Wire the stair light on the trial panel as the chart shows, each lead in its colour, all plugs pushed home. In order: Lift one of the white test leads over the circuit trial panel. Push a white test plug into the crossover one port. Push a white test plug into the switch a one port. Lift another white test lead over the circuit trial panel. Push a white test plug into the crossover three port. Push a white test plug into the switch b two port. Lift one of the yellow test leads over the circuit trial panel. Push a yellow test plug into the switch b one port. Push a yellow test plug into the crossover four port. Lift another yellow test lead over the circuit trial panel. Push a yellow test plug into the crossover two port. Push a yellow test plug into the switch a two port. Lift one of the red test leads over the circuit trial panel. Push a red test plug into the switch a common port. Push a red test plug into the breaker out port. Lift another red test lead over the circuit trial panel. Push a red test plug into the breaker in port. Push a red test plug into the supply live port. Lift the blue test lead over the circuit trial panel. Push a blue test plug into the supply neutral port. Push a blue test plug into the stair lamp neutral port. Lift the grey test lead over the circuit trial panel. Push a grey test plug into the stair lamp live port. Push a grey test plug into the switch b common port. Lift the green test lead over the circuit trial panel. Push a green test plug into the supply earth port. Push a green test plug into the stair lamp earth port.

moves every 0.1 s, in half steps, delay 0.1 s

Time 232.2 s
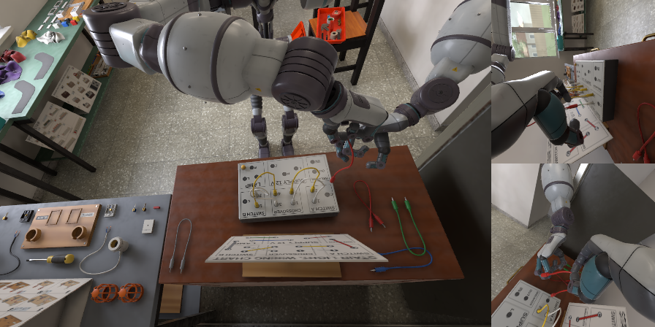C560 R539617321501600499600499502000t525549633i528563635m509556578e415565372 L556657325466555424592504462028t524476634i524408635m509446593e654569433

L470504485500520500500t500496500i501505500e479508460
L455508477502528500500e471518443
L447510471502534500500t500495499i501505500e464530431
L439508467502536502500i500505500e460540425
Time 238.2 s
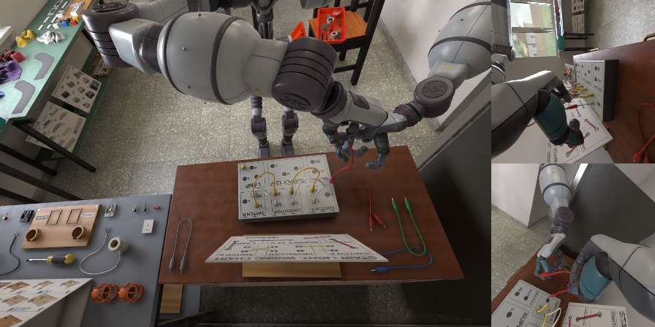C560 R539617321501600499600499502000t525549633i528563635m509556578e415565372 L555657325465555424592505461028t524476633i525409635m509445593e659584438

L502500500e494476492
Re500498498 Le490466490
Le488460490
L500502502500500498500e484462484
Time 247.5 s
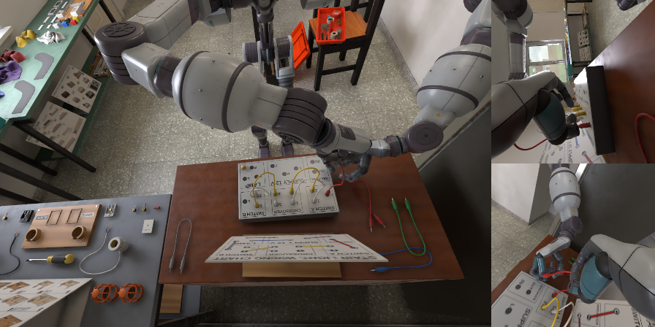C560 R538639320501600499600499502000t525549633i528563635m509556578e413575370 L543674329436547439573512433009t522464633i527423636m509445584e651596422

R486500520 L430520582476498487500t501511503i499489500m500500506
R488500520 L454476577484492488500t501507501i499493500m499501505
R494498518 L481432566492488492500t500503499
L507402544502486496500t500499498m500500501e531438559
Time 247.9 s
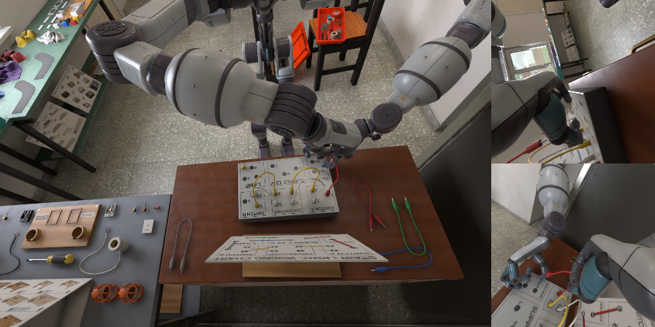C560 R534639324501600499600499502000t525549633i528563635m509556578e409575372 L529678345442543431575495434028t524477635i525410635m509445592e655597428

R500500504 L523396525512484500500e527444561
L538404505522482502500e525454561
L548418489530482505500e521472554
L552444479534482509500e515492540
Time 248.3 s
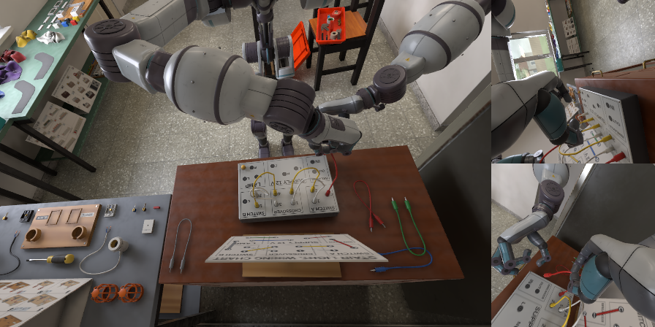C560 R534638326501600499600499502000t525549633i528563635m509556578e408574372 L534657352451548427583498444028t524476634i525409635m509446593e661585441

L553464473536482509500e509500524
L551480469536482509500e506500512
L547486467534484509500e504502506
L537490473528488509500e502504500
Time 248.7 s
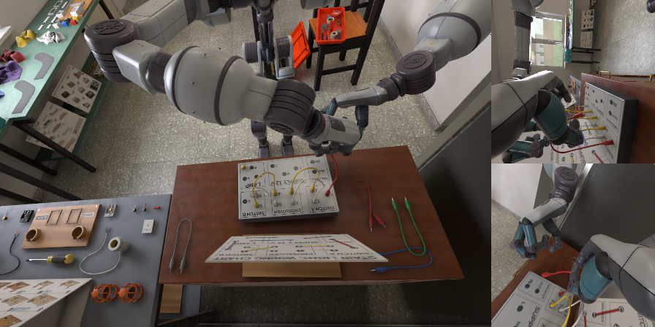C560 R534639326501600499600499502000t525549633i528563635m509556578e408574372 L544649348457562435589515456028t524476633i525409635m509445593e663584447

L526494483520490504500e504506502
L514496490510494502500
hold
hold
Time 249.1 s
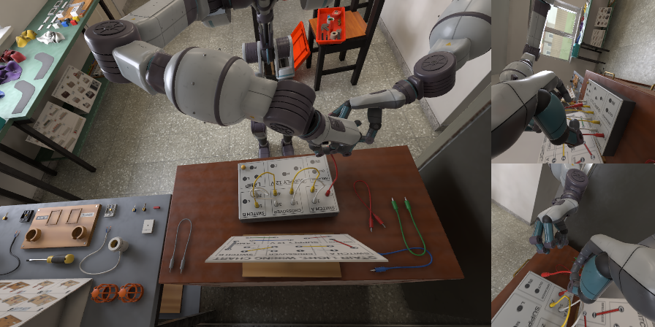C560 R534639325501600499600499502000t525549633i528563635m509556578e408575372 L550648344458570442590525466028t524476633i525409635m509445593e663585448

hold
hold
hold
R500500502
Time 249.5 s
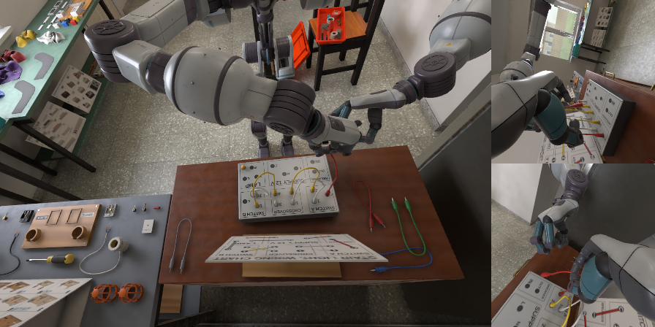C560 R534639326501600499600499502000t525549633i528563635m509556578e408575372 L550648344458570442590525466028t524476633i525409635m509445593e663585448

R498498502
R498498502
hold
hold
